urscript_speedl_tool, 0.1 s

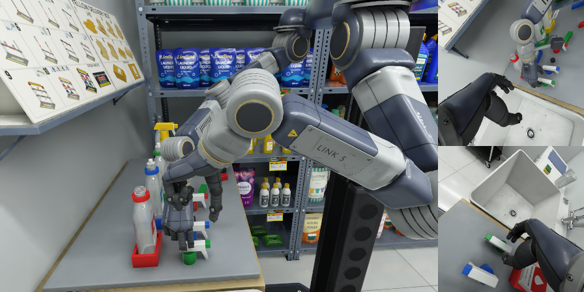R -89 454 508, -1 96 27, 6 27 -96, 35, tips 15 22 125, 24 72 125, 7 72 126, -11 40 66, -22 39 60. L -44 262 366, 0 100 0, 84 0 -55, 57, tips 15 -11 125, 24 -83 126, 6 -83 126, -10 -40 66, -21 -39 59. Base. Camera 563, 0 36 93, 100 1 0

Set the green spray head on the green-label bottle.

speedl(in_tool([0.000, 0.000, 0.000, 0.00, 0.00, 0.00]), a=5) # right
rq_move(164) # right
set_thumb([0.000, 0.000, 0.000]) # right
set_index([0.000, 0.000, 0.000]) # right
set_middle([0.000, 0.000, 0.000]) # right
set_ring([0.000, 0.000, 0.000]) # right
set_little([0.007, 0.000, -0.012]) # right
speedl(in_tool([0.000, 0.000, 0.000, 0.00, 0.00, 0.00]), a=5) # left
rq_move(103) # left
set_thumb([0.000, 0.000, 0.000]) # left
set_index([0.000, 0.000, 0.000]) # left
set_middle([0.000, 0.000, 0.000]) # left
set_ring([0.000, 0.000, 0.000]) # left
set_little([0.000, 0.000, 0.000]) # left
set_base([0.000, 0.000, 0.00])
